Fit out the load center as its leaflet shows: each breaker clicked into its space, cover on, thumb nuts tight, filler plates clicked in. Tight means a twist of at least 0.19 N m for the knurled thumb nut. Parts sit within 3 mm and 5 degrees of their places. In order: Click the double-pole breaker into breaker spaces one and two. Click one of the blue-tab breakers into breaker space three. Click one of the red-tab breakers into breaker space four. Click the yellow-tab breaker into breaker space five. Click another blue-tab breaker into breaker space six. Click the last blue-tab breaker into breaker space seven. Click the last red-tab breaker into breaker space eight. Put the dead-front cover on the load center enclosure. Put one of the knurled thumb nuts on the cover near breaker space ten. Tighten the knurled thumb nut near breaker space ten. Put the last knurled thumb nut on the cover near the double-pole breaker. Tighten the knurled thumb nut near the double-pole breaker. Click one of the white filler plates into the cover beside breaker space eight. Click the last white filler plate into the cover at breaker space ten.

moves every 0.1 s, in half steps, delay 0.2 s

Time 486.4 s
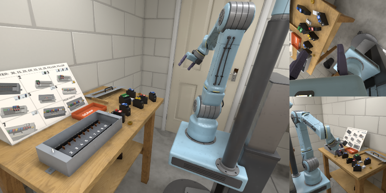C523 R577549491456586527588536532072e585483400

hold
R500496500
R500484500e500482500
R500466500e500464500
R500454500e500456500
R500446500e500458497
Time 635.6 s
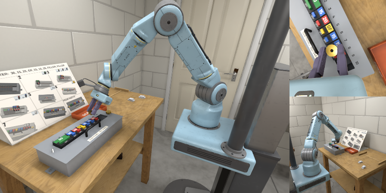C523 R442584384462579453422500562025e520490388

R456500386500476500500
R458502392498476501500
R461504400498478501500
R467510418498482501500
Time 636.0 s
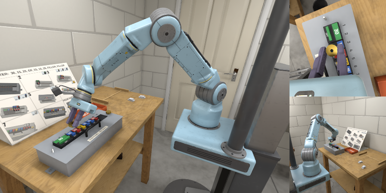C523 R433584360472579446411500546025e516499379

R476512433498486501500
R484510457498490501500
R490506480
R495504494500498500500
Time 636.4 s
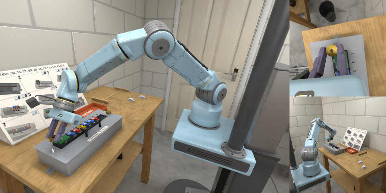C523 R428586345478579443407500536025e512508375

hold
hold
hold
hold
R503506500
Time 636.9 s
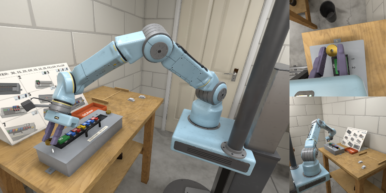C523 R427587344478579443406500535025e511509375

R503510500
R502510499
R500510500
R501510502
R501510502
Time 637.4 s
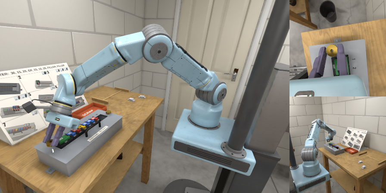C523 R427589344478579443406500535025e511510374

R502510499
R500510497
R500508500
R500508500
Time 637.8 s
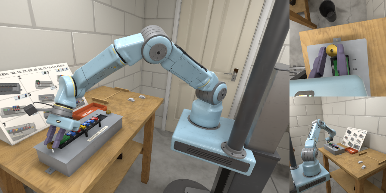C523 R428591344478579443406500535025e510511374

R500510500e498508494
R500510500e500508493
R500510500
R500508500
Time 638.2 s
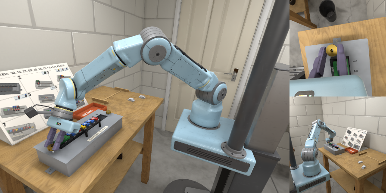C523 R428593344478579443406500535025e510512374

hold
hold
R501502504500516500500
R502500506500534500500
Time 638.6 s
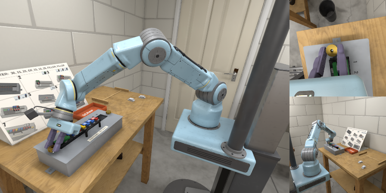C523 R428594344478579443406500535025e509512373

R501500509500552500500
R504500509500564500500
R504500509500564500500
R503500508499554498515
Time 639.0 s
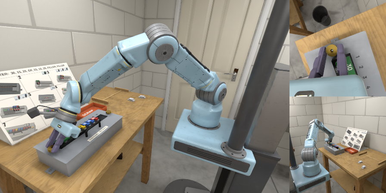C523 R428594345459579454425500566025e517508367

R502500506500530497505
R502498503502508499500
R498498501500482500500e490502510
R496500498500460500500
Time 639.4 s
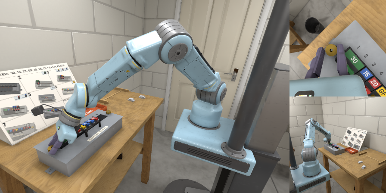C523 R428594346450579465443500582030e522507361

R494502495500442500500
R495500494500430500500
R501504504498438501500
R505508516498454501500
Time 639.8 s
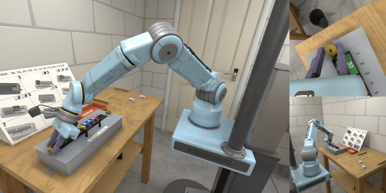C523 R427594345466579449416500555030e514509370

R504506512499476498500
hold
R500500500
hold
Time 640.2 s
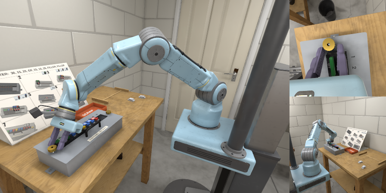C523 R428595347478579442406500535030e509512376

R499500498
R492500476
R485500456
R496502464
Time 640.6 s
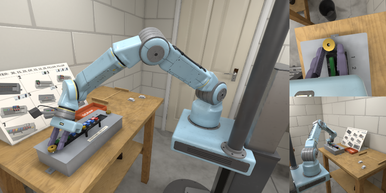C523 R427594345478579442406500535030e509512375

R511500487
R520498517
R523498535500500500500
R516498533
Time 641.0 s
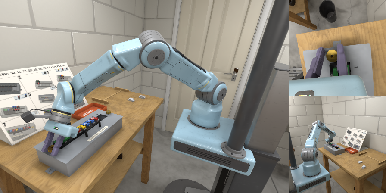C523 R427595343478579442407500536030e509513374

R501498512
R487500482
R482500461
R495500466e504516475
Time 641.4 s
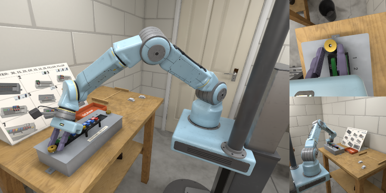C523 R427595345478579442407500536030e509512375

R511500487e509498486
R520498517
R526500538
R515500531
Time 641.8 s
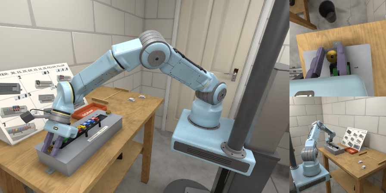C523 R427595343478579443407500536030e509513373

R500498510
R486498481
R483500463
R495502466
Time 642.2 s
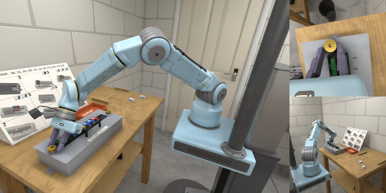C523 R427594345478579442407500536030e509512374

R511500487
R520498517
R524498537
R516498533
